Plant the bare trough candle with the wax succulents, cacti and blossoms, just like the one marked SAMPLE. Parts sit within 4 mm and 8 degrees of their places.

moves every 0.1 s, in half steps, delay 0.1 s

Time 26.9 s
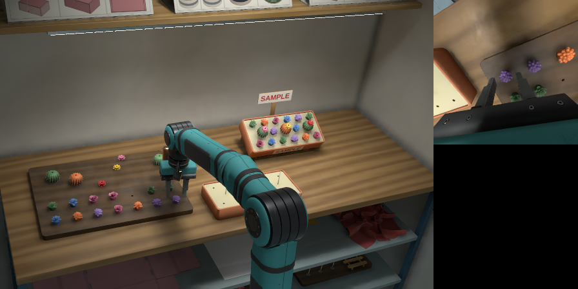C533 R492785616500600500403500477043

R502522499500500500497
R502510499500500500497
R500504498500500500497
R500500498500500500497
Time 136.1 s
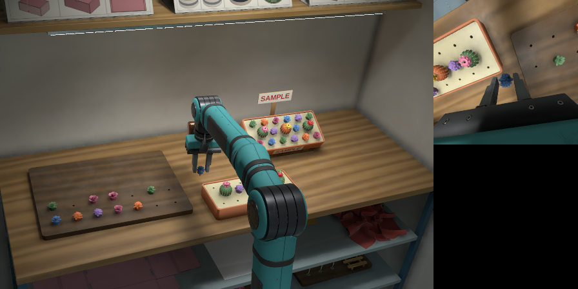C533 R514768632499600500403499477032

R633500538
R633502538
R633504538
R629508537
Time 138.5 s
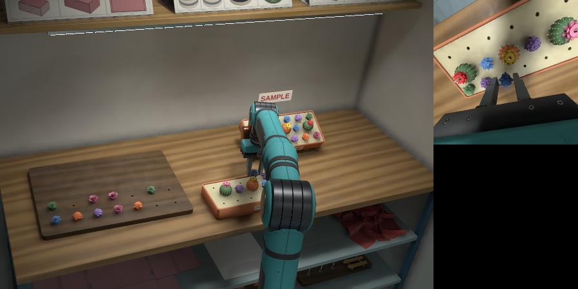C533 R557776646500600500403500477032

R500512498
R500512498
R499510498
R499510498
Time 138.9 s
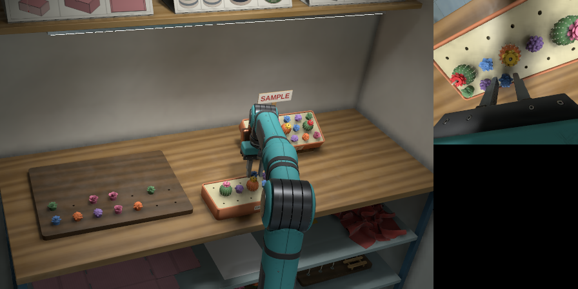C533 R558778646500600500403500477032

R499512498
R500512498
R500510500
R500506498
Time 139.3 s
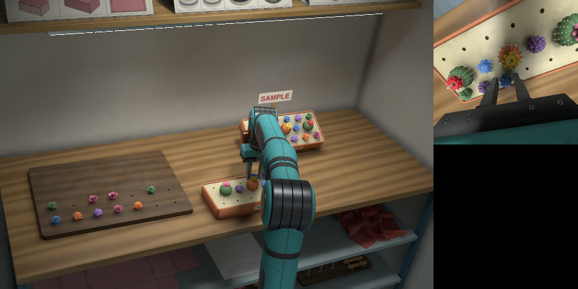C533 R558781646500600500403500477032

R499502498
hold
hold
R499500498500500500508
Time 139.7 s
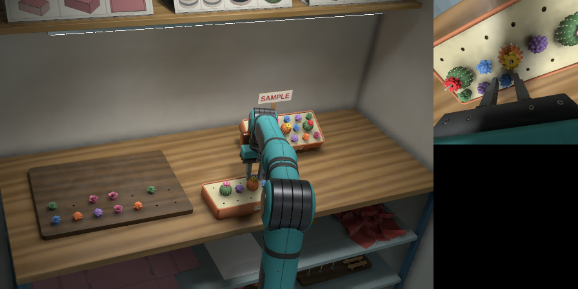C533 R558782646500600500403500477032

hold
hold
hold
R500496498
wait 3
R499476498
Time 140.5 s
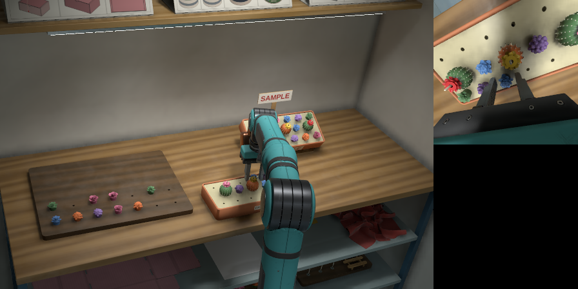C533 R558782646500600500403500477040

R499450498
R493414496
R481392491500500500503
R448402475
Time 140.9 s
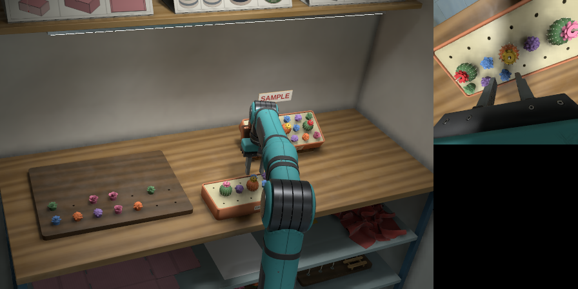C533 R557773645500600500403500477040

R415430461
R385466448
R374492443
R370508442
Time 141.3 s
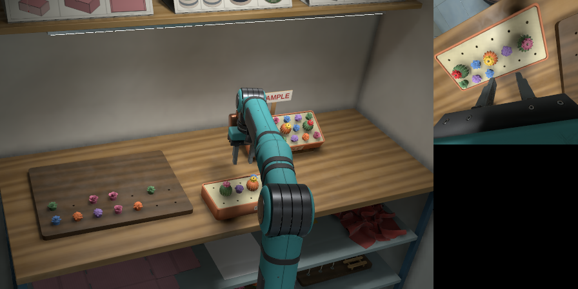C533 R542762639500600500403500477043

R370512442
R370516440
R370518440
R370518440
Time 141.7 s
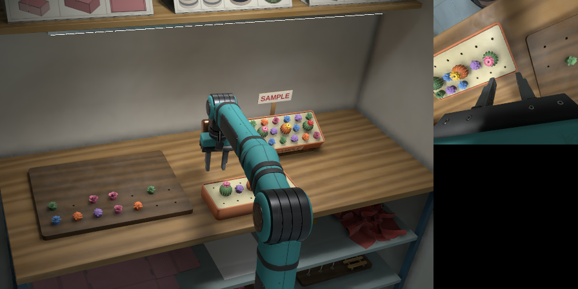C533 R520764629501600500403501477043

R370516442
R370516442
R372518443
R372518441
